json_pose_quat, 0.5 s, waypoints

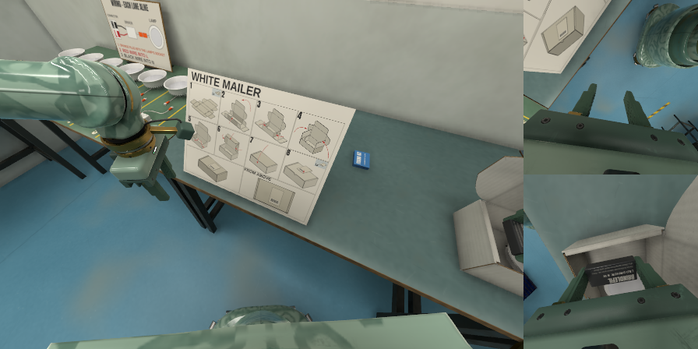R 268 -545 94, -2 0 -100, 85 -52 -2, 79. L 418 194 136, 0 0 -100, -100 1 0, 50. Base. Camera 182 -5 468, 60 -4 -80, -6 -100 0
{"right": {"position": [0.268, -0.545, 0.094], "rotation": [0.003, -0.871, -0.490, 0.010], "gripper": 0.079}, "left": {"position": [0.418, 0.194, 0.136], "rotation": [0.001, -0.705, 0.709, 0.001], "gripper": 0.050}, "base": [0.000, 0.000, 0.000]}

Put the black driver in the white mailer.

{"right": {"position": [0.268, -0.546, 0.028], "rotation": [0.000, -0.872, -0.490, 0.010], "gripper": 0.069}}
